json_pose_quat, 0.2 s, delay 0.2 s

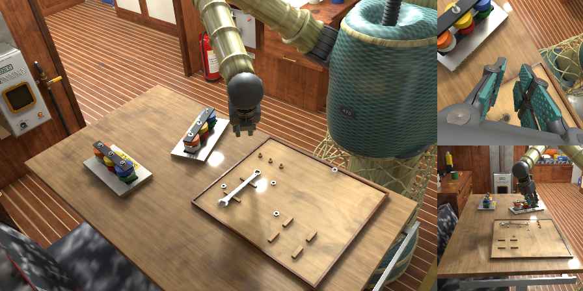R 576 -89 982, -30 -43 -85, -81 59 -1, 23. Camera 1128 587 1653, -43 -63 -64, -78 62 -9
{"arm": {"position": [0.576, -0.089, 0.982], "rotation": [0.243, 0.434, -0.858, 0.129], "gripper": 0.023}}

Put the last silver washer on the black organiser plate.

{"arm": {"position": [0.539, -0.029, 0.982], "rotation": [0.171, 0.691, -0.680, 0.175]}}
